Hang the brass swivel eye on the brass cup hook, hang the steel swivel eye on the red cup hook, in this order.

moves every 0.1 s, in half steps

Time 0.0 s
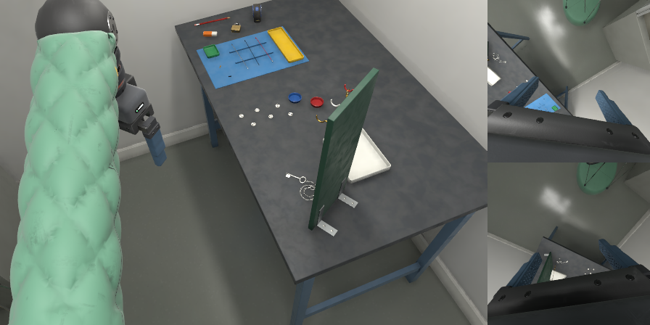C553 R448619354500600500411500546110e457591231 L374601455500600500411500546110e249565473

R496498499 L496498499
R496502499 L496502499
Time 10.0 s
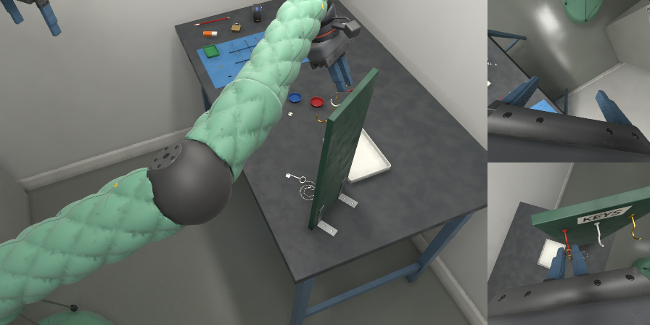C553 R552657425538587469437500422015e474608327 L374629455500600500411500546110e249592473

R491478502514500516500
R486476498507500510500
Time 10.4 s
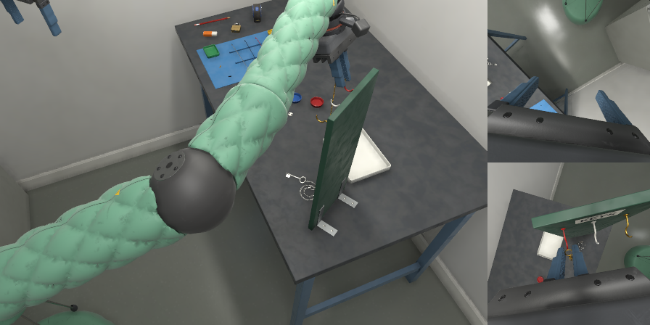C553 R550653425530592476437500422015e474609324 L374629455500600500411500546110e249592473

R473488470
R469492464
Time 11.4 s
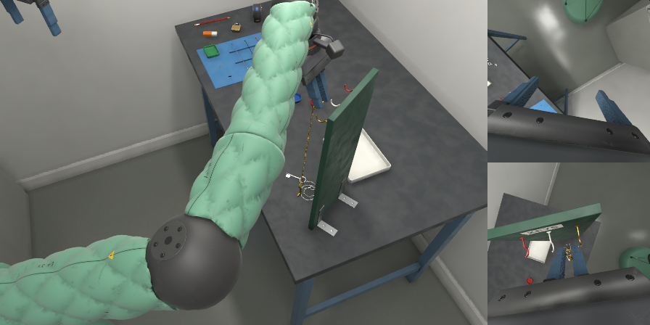C553 R535652407531592476437500422015e476611299 L374629455500600500411500546110e249593473

R478504469
R485502481
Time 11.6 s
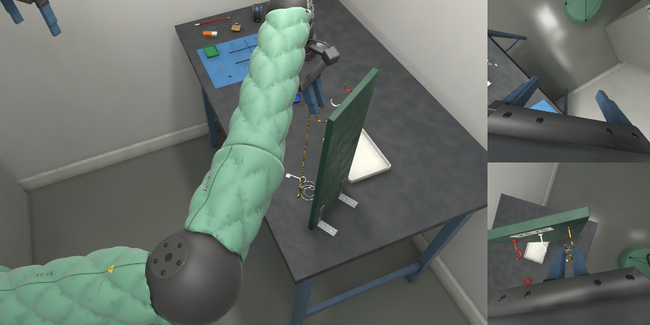C553 R533653403530592476437500422015e477612295 L374628455500600500411500546110e249593473

R492502491
hold
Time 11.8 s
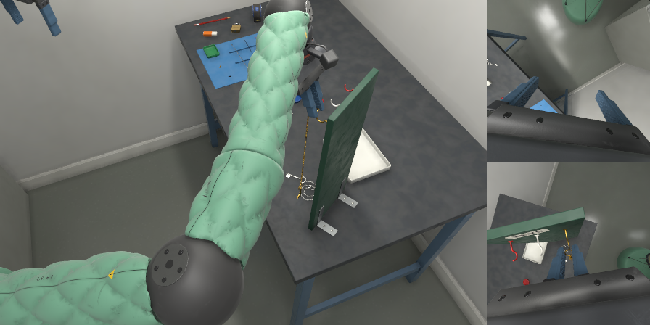C553 R532654402530592476437500422015e477612295 L374628455500600500411500546110e249593473

hold
hold
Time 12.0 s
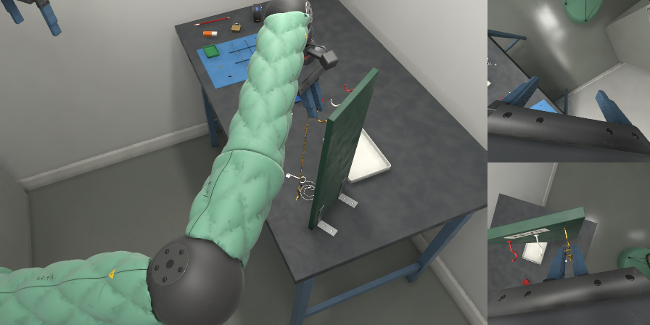C553 R532654403530592475437500422015e477612295 L374629455500600500411500546110e249593473

R495494496
hold
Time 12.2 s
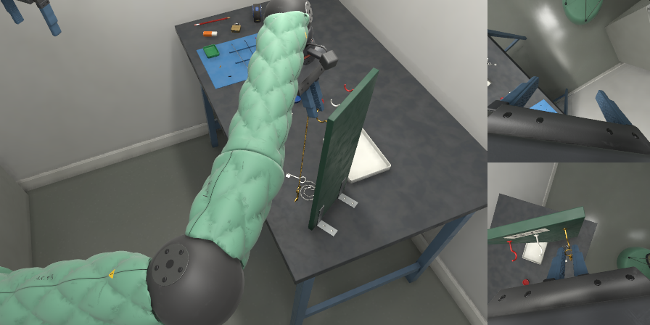C553 R532654402530592475437500422015e477612294 L374629455500600500411500546110e249593473

hold
hold
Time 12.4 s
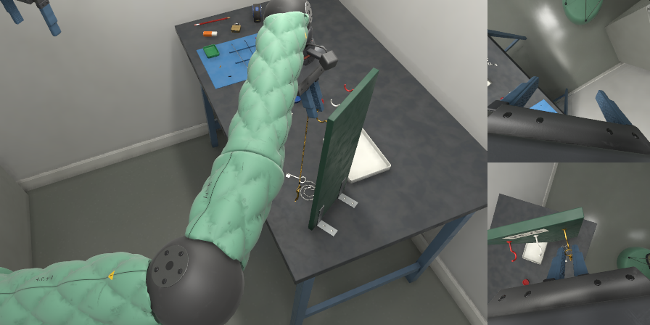C553 R532654402530592475437500422015e477612294 L374628455500600500411500546110e249593473

hold
hold
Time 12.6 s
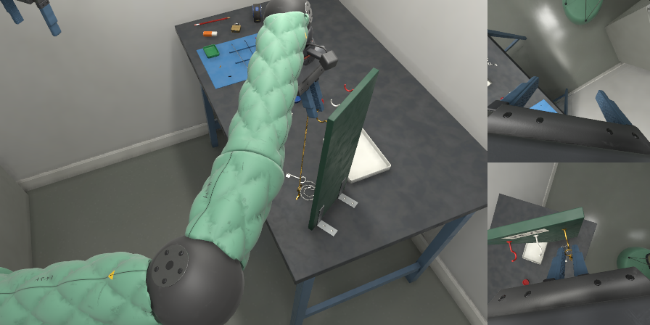C553 R532654402530592475437500422015e477612294 L374629455500600500411500546110e249593473

hold
hold
